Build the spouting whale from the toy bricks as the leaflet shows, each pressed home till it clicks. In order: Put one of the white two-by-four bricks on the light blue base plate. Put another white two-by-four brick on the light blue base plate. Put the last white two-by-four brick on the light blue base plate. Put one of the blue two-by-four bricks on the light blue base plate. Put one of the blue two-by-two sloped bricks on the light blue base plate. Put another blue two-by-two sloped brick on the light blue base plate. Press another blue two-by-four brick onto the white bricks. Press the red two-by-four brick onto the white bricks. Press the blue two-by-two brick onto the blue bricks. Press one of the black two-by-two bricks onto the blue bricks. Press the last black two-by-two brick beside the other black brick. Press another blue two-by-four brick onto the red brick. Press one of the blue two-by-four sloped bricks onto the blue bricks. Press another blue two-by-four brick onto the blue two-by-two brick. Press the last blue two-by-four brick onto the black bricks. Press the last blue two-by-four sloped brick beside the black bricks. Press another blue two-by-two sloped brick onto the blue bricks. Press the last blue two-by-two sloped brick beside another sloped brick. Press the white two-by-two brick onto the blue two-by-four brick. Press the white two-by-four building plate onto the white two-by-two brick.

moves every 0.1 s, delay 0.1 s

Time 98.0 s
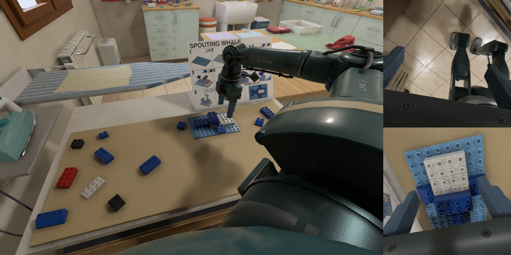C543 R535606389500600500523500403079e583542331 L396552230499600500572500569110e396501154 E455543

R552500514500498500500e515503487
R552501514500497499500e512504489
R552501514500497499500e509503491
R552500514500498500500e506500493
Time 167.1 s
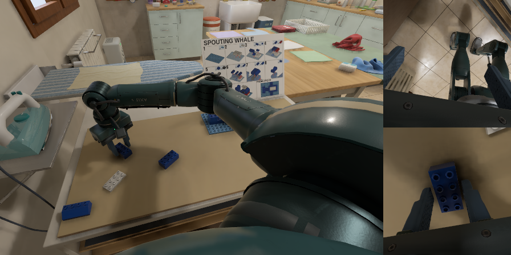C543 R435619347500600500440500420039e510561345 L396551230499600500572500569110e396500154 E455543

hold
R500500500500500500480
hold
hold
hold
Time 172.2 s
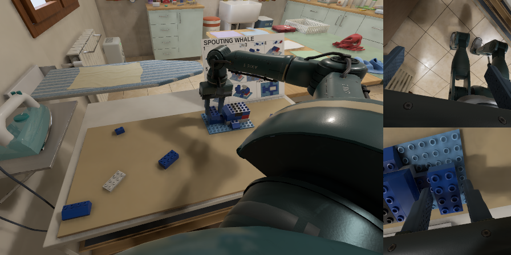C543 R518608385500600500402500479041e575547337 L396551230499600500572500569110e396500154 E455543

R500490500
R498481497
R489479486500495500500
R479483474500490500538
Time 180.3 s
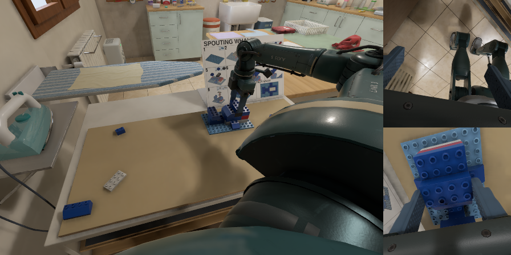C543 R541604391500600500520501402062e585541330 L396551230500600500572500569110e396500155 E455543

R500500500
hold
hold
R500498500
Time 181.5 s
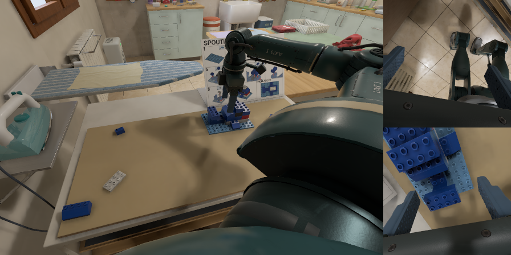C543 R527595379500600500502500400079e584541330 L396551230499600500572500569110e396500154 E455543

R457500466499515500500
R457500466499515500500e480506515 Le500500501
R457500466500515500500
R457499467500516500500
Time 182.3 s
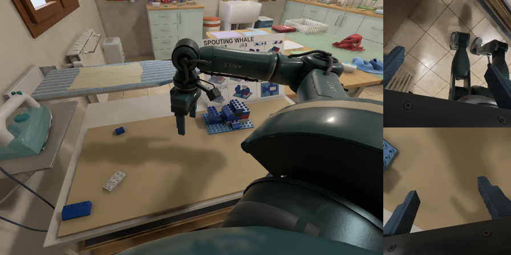C543 R490595351500600500458500409079e565548343 L396551230499600500572500569110e396500154 E455543

R457500466500515500500e452507513
R457500466500516500500e450506510
R457500466500516500500e448506507
R457500466499516500500e448505504
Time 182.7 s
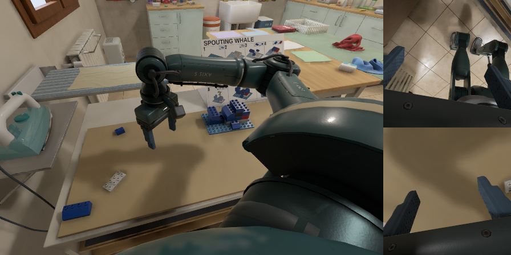C543 R472595337500600500439501421079e545552349 L396551230499600500572500569110e396500154 E455543

R457500466500515501500
R457500466500515501500
R457500466500515500500e448497493
R457500466500516500500e448489490
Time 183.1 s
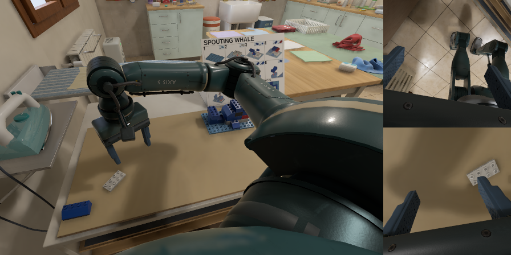C543 R454594323500600500423500436079e523553349 L396550230499600500572500569110e396500154 E455543

R457501466500516501500
R458504466500515501500
R458508467500515501500
R460513468500515501500
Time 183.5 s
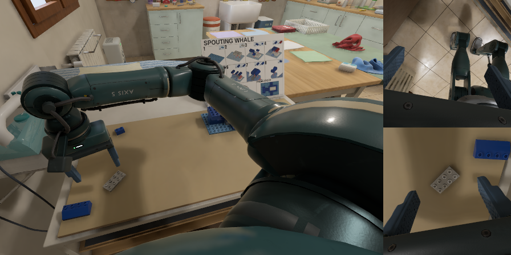C543 R436595309500600500411500455079e501551344 L396551230499600500572500569110e396500154 E455543

R467520473500514501500
R475524480500511501500
R485524489500509501500
R493520496500506500500
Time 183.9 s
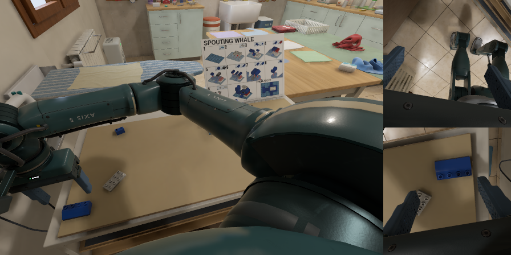C543 R421603298500600500403500474079e486554335 L396551230499600500572500569110e396500154 E455543

R498512499500503500500
hold
hold
hold
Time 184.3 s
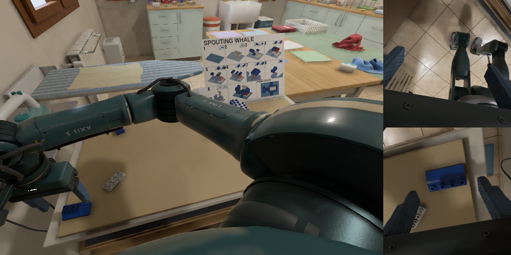C543 R419608296500600500402500480079e484557333 L396551230499600500572500569110e396500154 E455543

R500500500
R500502500500500500497
R501510501500500500497
R501520502
R501523502
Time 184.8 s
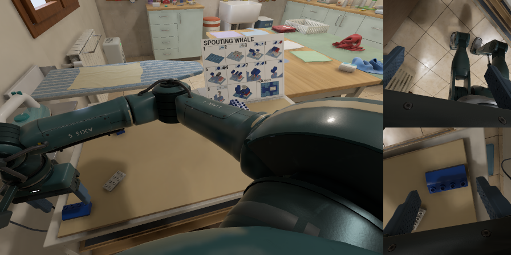C543 R420611297500600500402500479076e485558333 L396551230499600500572500569110e396500154 E455543

R500519501500500500495
R500515500
R500510500
R500505500
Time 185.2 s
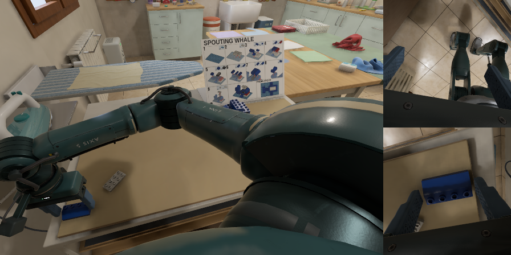C543 R420618297500600500402500479071e486562333 L396551230499600500572500569110e396500154 E455543

hold
hold
R500500500500500500480
hold
hold
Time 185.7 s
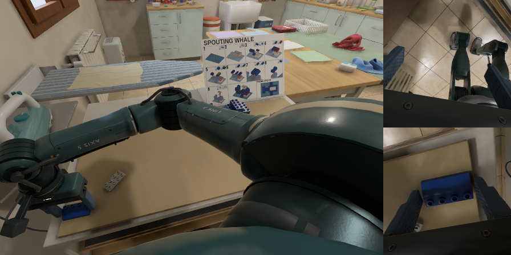C543 R420619297500600500402500479068e486562332 L396551230499600500572500569110e396500154 E455543

hold
R500498500
R500489500
R501478501
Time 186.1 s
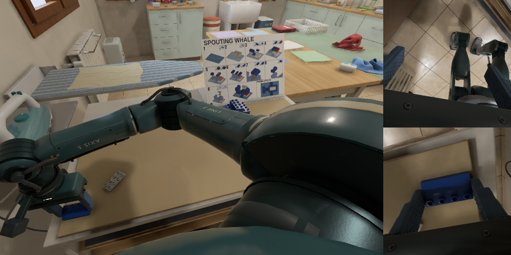C543 R420619297500600500402500479062e486562332 L396551230499600500572500569110e396500154 E455543

R506467504500495500500
R513461510500490500500
R525462519499486500500
R536469526499485500500
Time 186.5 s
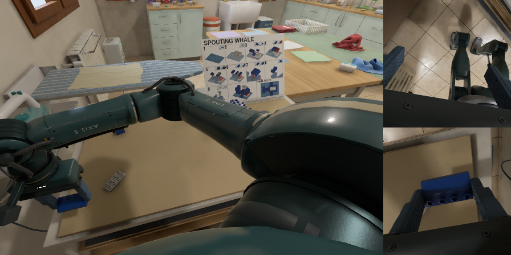C543 R422607299500600500404500473062e488556336 L396551230499600500572500569110e396500154 E455543

R542477531500485499500
R545484533500485499500
R545489534500484499500
R546492535500484499500
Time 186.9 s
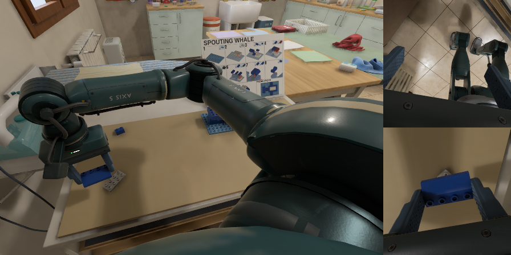C543 R439596311499600500412499453062e505551345 L396551230500600500572500569110e396500154 E455543

R547494535500485499500
R547496535500485499500
R546497535500485500500
R546498535500485500500
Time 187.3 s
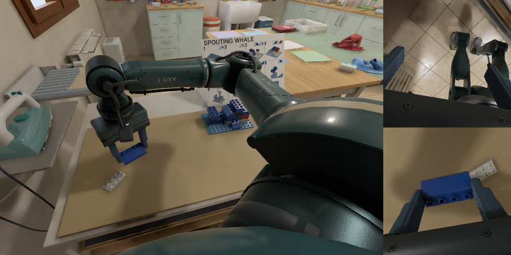C543 R459593325500600500425500434062e529549350 L396551230500600500572500569110e396500154 E455543

R547499536500484499500
R547500535500484499500
R547501535500484500500
R546500535500485500500
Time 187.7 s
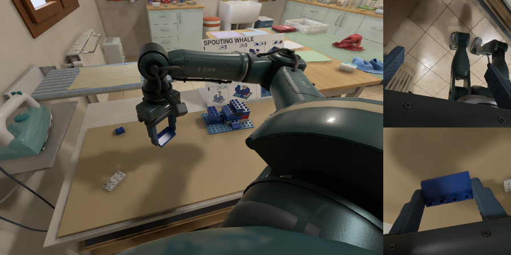C543 R478593340500600500442500419062e553548347 L396551230500600500572500569110e396500154 E455543

R546500536500485500500
R546500535500484500500
R547500535501484500500
R547500535501484499500
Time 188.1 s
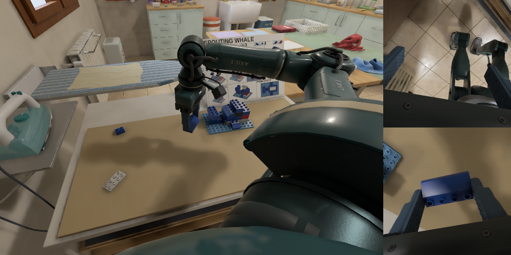C543 R498593354499600499461499408062e572545339 L396551230500600500572500569110e396500154 E455543

R546501535501485499500
R546500536500485500500
R547500535500484500500
R547500535501484500500
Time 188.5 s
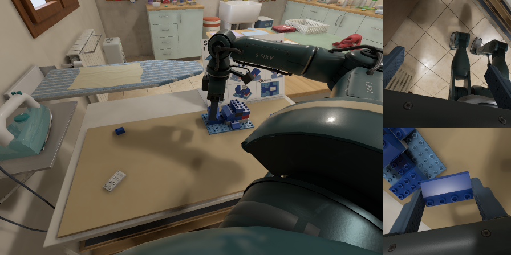C543 R518593369500600500482500402062e583542331 L396551230499600500572500569110e396500154 E455543

R546500535501484500500
R545500534501484500500
R541502531500486499500
R535503526501488499500
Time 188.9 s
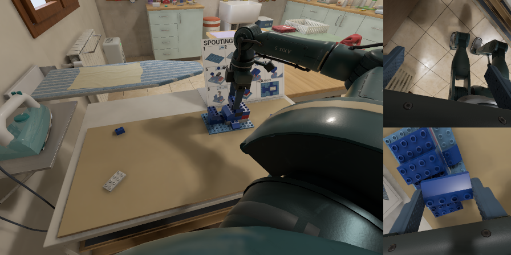C543 R537593383499600500505500400062e587540326 L396551230499600500572500569110e396500154 E455543

R525506519501491500500
R517509513501493500500
R508507506
hold
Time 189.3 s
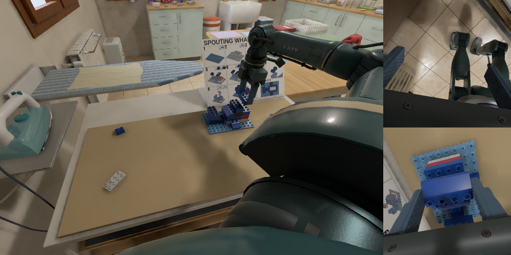C543 R549595391499600500519500402062e587540326 L396551230499600500572500569110e396500154 E455543

hold
R499507500499500500500
R498513500
R497515500
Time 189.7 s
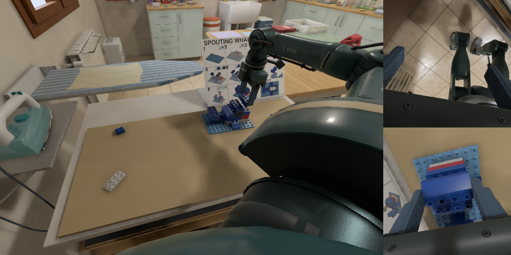C543 R550598392500600499520500402062e587540327 L396551230499600500572500569110e396500154 E455543

R497511499
R498508500
R499506500
hold
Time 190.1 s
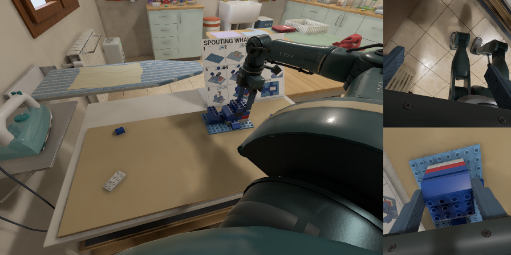C543 R549602392500600499520499402062e587540327 L396551230499600500572500569110e396500154 E455543

hold
R499506500
R499511500
R500516500
R500520500
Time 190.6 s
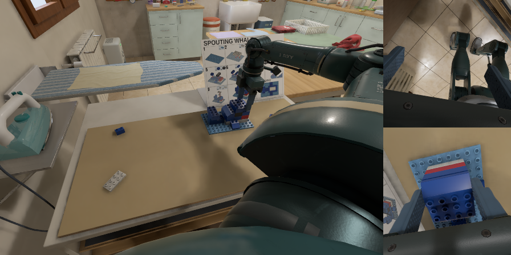C543 R549603392500600500520500402062e587540328 L396551230499600500572500569110e396500155 E455543

R500518500
hold
hold
R499510500
R499502500499500499511
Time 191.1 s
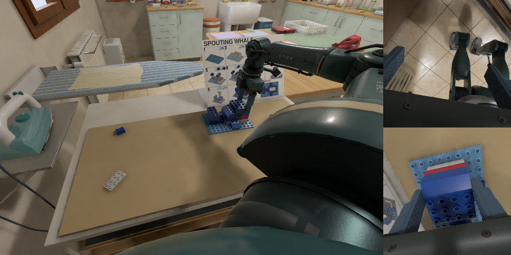C543 R549603393499600500520500402062e587540328 L396551230500600500572500569110e396500155 E455543

R499501500
R500500500
hold
hold
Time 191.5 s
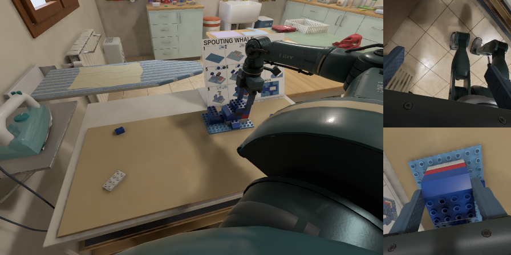C543 R549603392500600500520500402062e587540327 L396550230499600500572500569110e396500154 E455543

hold
hold
hold
R500499500
R500490500
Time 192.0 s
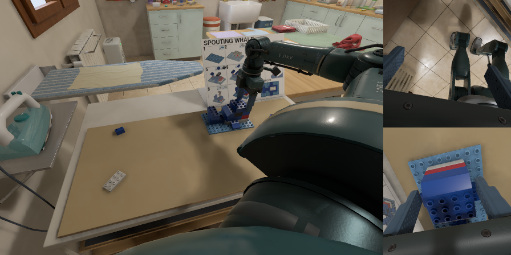C543 R549603392500600499520499402073e586540328 L396551230499600500572500569110e396500154 E455543

R496481499501501500500
R481479497501506500500
R465484494500510500474
R452491493499513500500
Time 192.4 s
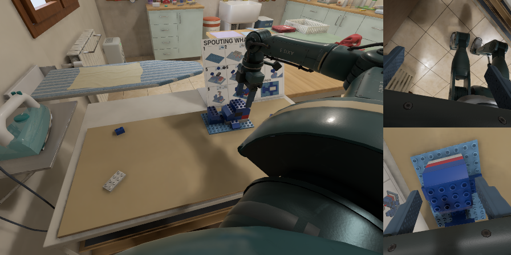C543 R546597391500600500517500401073e586540328 L396551230499600500572500569110e396500154 E455543

R446496492499514500500
R443499490500514500500
R444499490500514500500
R444500490500515500500
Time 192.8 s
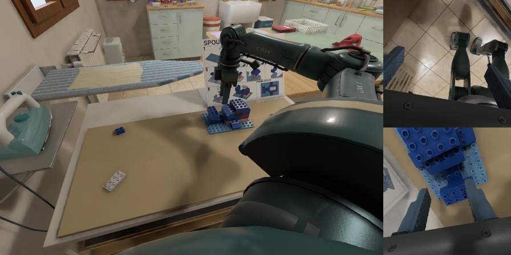C543 R524595388500600500497500400047e577544335 L396551230499600500572500569110e396500154 E455543

R444500491500515500500
R443500491500515501500e462506518
R443500491500515501500
R443500491500514500500
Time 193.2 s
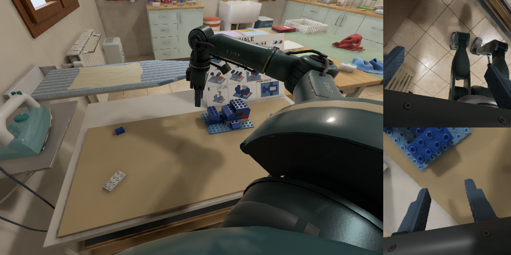C543 R498594384500600500473500404047e558549345 L396550230499600500572500569110e396500154 E455543

R443500491500514500500
R444500491500515500500
R444500491500515500500
R444499491500514500500
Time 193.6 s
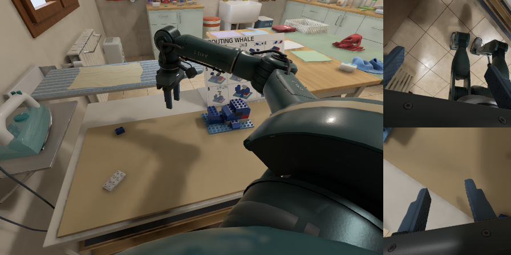C543 R477594381500600500456500410047e543550349 L396550230499600500572500569110e396500154 E455543

R444500490501514500500
R444501491501514501500
R444503491500514501500
R444507491500515500500
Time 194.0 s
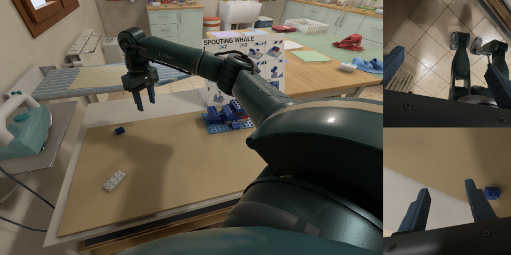C543 R453595378500600500438500421047e521551349 L396550230499600500572500569110e396500154 E455543

R447512491501515500500
R456519493501513501500
R466523495501511501500
R480524498500508500500
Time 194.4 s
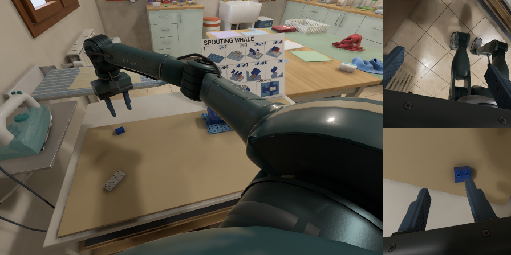C543 R431599374500600500423500436047e499550343 L396550230499600500572500569110e396500154 E455543

R491521499500505500500
R498513501501503501500
hold
hold
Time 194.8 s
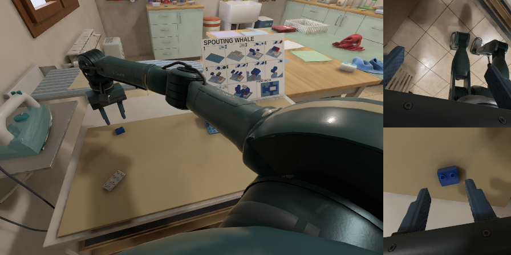C543 R426608374500600500418500443047e492553339 L396550230499600500572500569110e396500154 E455543

hold
R498512501500500500497
R497524501500500500497
R497527500
